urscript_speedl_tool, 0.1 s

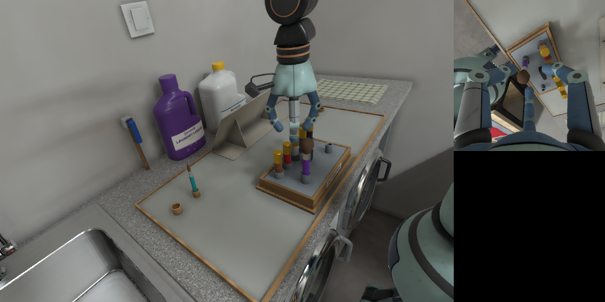R 109 270 467, 1 100 0, 18 0 98, 49, tips 0 -33 146, 28 16 146, -28 16 146. Base. Camera 475, -8 55 83, 99 15 0

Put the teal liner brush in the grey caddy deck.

speedl(in_tool([0.228, -0.018, -0.004, 0.00, 0.00, 0.00]), a=5)
rq_move(166)
set_thumb([0.000, 0.000, 0.000])
set_index([0.000, 0.000, 0.000])
set_middle([0.000, 0.000, 0.000])
set_base([0.000, 0.000, 0.00])
